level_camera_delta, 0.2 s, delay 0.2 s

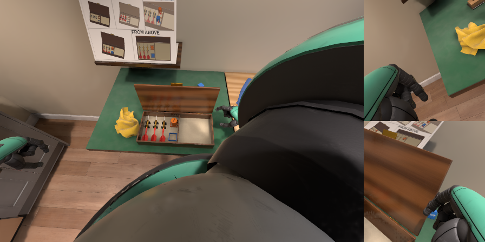R 184 528 332, -52 77 38, -28 -57 77, 38, tips 15 10 125, 15 83 125, 7 44 74, -10 40 66, -21 39 60. L -459 434 116, 0 100 0, 9 0 -100, 17, tips 15 -24 125, 15 -69 125, 6 -43 74, -10 -41 66, -22 -39 59. Base. Head -35 59. Camera 636, 0 86 50, 100 -1 0

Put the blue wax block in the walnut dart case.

R515499594484487475500t500500500i500500500m500500500r500500500l500500500 L501500501500500500499t501500499i500501500m500500500r500500500l500500500 B500500500 E501500
